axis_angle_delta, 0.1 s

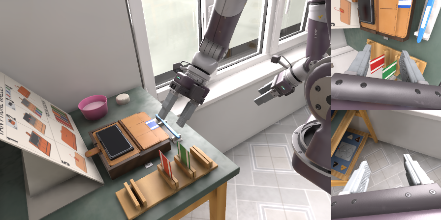R 461 -159 -10, 62 33 -71, 48 -88 1, 69. L 424 273 115, 2 68 -73, -16 -72 -68, 58. Base. Camera -34 528 499, 74 -38 -56, -53 -84 -12

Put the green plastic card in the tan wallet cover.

right position: 0.0 0.0 0.0; rotation: -0.83 0.42 -0.36 0.1; gripper: 7.0
left position: -2.4 0.2 0.8; rotation: -0.15 0.66 -0.74 22.4; gripper: 6.2
base: 0.0 0.0 0.0
